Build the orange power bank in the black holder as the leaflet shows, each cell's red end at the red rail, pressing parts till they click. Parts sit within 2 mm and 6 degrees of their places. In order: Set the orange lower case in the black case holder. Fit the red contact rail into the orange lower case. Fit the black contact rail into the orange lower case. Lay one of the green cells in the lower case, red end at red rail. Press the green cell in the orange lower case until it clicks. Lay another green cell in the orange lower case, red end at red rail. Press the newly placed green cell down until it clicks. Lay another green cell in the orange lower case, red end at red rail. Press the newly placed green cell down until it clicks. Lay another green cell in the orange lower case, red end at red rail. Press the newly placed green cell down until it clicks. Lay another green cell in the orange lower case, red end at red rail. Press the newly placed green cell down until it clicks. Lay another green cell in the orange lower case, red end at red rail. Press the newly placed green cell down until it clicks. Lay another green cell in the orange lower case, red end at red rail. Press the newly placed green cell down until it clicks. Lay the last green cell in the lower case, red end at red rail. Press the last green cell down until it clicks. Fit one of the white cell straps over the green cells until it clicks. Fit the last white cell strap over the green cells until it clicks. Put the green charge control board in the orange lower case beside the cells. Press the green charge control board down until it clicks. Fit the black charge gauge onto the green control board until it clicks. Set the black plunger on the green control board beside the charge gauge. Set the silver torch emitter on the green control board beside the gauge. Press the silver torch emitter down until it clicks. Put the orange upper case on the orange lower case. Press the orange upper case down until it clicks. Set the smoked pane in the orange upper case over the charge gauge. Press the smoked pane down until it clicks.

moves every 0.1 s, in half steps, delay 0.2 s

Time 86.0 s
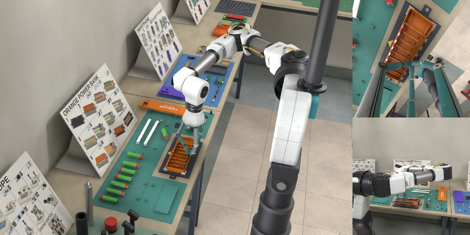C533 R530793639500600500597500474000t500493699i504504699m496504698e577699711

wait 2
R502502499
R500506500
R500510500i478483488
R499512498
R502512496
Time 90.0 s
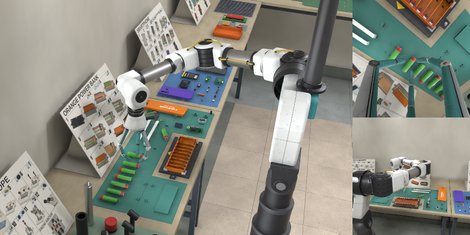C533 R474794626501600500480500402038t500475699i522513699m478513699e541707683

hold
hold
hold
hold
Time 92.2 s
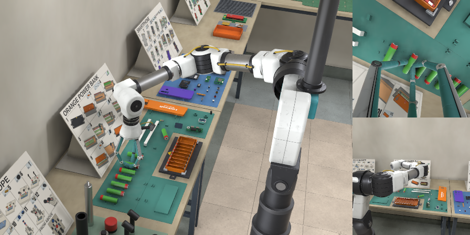C533 R472802625500600500474500403009t500484697i503508695m496508695e540711680

Rt500539482
hold
hold
R502482499500490500500
R503468498498474501500
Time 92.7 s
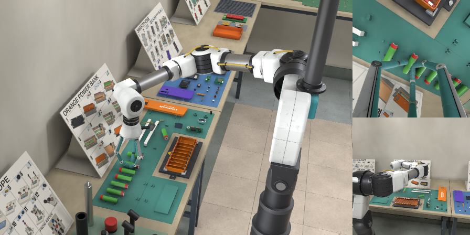C533 R472802625500600500474500403009t500484697i503508695m496508695e540711680

R509454498497448502500e507472520
R520452497497422502500
R534458499495404504500
R549468498495394504500
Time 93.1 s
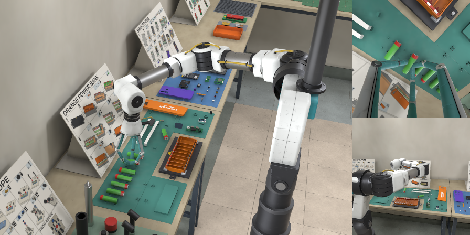C533 R473796625499600498500498400009t500484697i503508695m496508695e541707683

R556480498495392506500
R560490497495390506500
R560496497496390508500
R562498496496390508500
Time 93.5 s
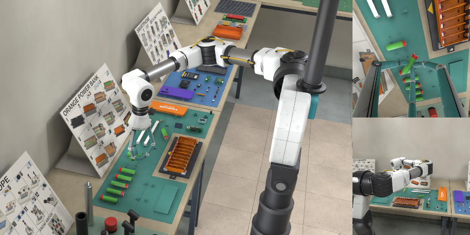C533 R482792625498600494560497420009t500484697i503508695m496508695e547705690

R560498497497390510500
R563498497497390510500e542494536
R562498499497390512500e540490533
R560498497497392512500
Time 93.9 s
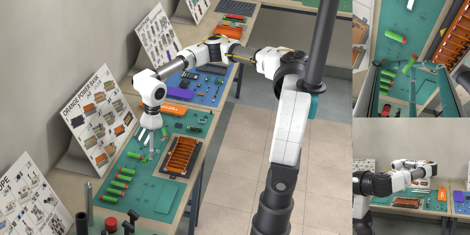C533 R492792625497600490597500475009t500484697i503508695m496508695e554705696

R560498497498392514500
R562500496496392515500
R563498497498390517500
R562498499498392517500
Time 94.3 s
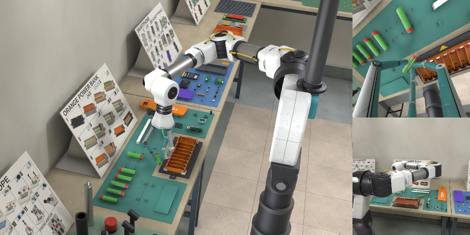C533 R503792624496599487592509539009t500484697i503508695m496508695e561703701

R558498497498398517500
R552500496499408516500e542494526
R542502496498424514500e530490517
R530504497500444510500e524492515
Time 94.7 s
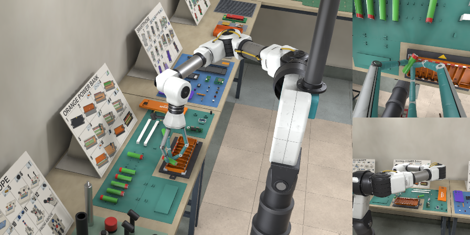C533 R513792624495598483550517585009t500484697i503508695m496508695e568703706

R518504497499466506500
hold
hold
hold
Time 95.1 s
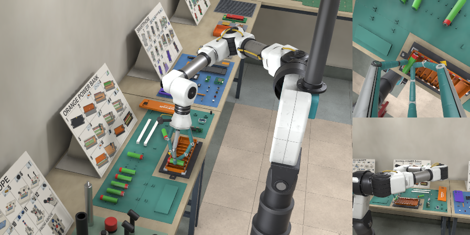C533 R517793624495598481526520595009t500484697i503508695m496508695e571702708

hold
R502496499501500502500
hold
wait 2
R500510497500498500500
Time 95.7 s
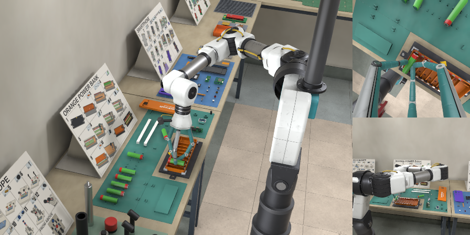C533 R517793624495598481525519595009t500484697i503508695m496508695e571702708

R499520498501496502500
R500524497
R500516497
R500512497
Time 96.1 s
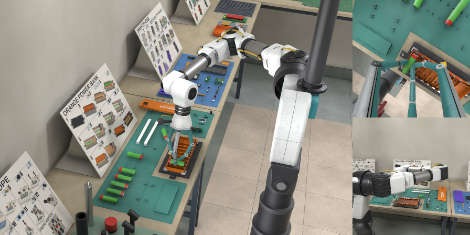C533 R517795624495598481524519595009t500484697i503508695m496508695e571703707

R502512499t500530488i471479483m529479483
Rt500510497i490492496m510492496
R503502500t500499500i501500500m499500500
Rt500499500i501500500m499500500
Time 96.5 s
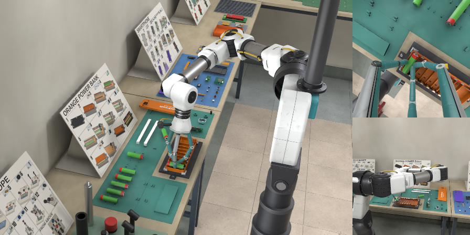C533 R517798624495598482524519595010t500484697i503508695m496508695e571704707

R502498499t500499500i501500500m499501500
Rt500499500i501500500m499501500
Rt500498500
Ri501500499
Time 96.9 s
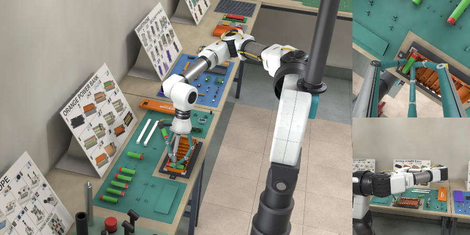C533 R517798624495598481523519595015t500481697i505510696m494510696e571704707

Ri506502501m494501501
R501492494508500497500t500498501i510502502m491501502
R499480488527498492500t500498502i511502503m490501503
R496472478537498489500i508501502m493501502
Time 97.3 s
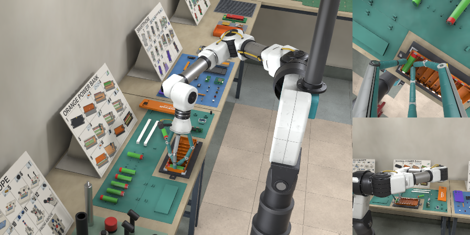C533 R517798624495598482524519595020t500480697i509511696m490510696e570704707

R490478467531500491500t500499501
R492492466i502500501m498501501
R496510475
R502518489
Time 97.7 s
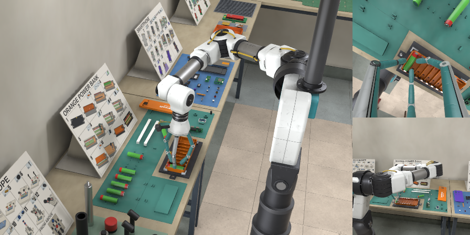C533 R516795622500600499524502597032t500477699i519512699m481511699e556702698

R502522496
R502522499
R502522499i501500501m499500501
hold
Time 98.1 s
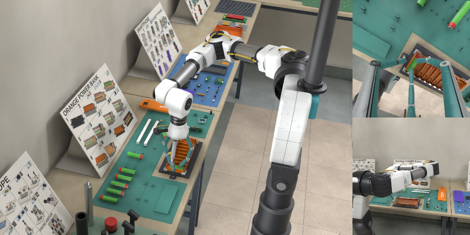C533 R516796620500600500524500597033t500477699i520512698m480512698e554703697

Rm499500502
Ri502501503m499500503
hold
R502516499t500497500i505503503m495502503
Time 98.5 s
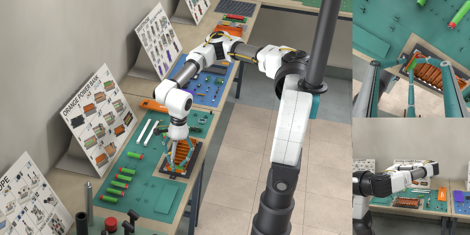C533 R516796620500600500524500597032t500477699i519511698m480512698e554703697

R502504499i507503503m495502503
R494492502i507504503m494502503
R475482514t500499500i508504503m493503503
R449478531500502500500t500501500i507503503m495502503
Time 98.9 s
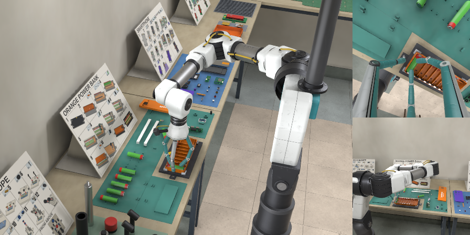C533 R516796620500600500524500597035t500474699i519512699m480512699e554703697

R416482548500504500500t500501500i500499500m501500500
R394490562500506500500i496498498m503499498e493484498
R379496569501506502500m503499498e490492493
R379496572501506502500e482496486
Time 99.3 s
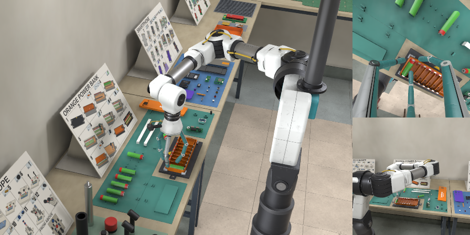C533 R505793626501600500525500597042t500475699i526514701m475513701e554701697

R388498564500506503500e478502481
R407502556500506503500m501500500
R429508541
R452510526501502502500
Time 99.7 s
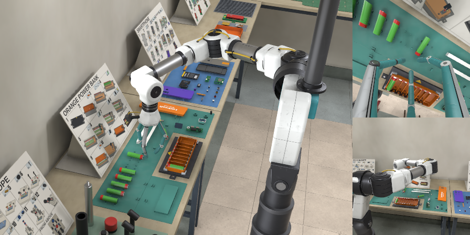C533 R485793638501600500529500596039t500475699i522513700m477513700e550700694

R477508512501502502500
hold
hold
hold
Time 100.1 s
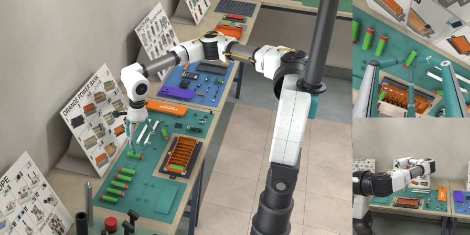C533 R476795643501600500531500595038t500475699i522513700m478513700e548701692

hold
R500498497
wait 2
R500512497500498500500
R502526496
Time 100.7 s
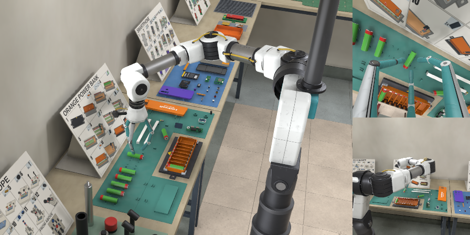C533 R476795643500600500531500595038t500475699i522513700m478513700e548701692

R502532496
R502528496
R500520497
R500512497t500502500i498499500m503498500
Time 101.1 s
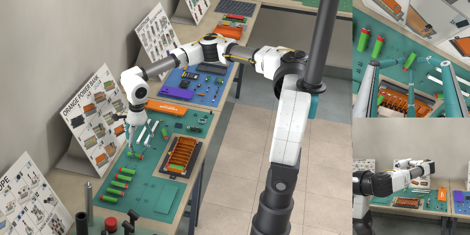C533 R476800643500600500530500595038t500475699i522513700m478513700e548704691

R500506497t500508500i493496500m508495500
Rt500511500i490494500m510494500
Rt500503499i495497498m506496498
Rt500516494i479488491m523486490
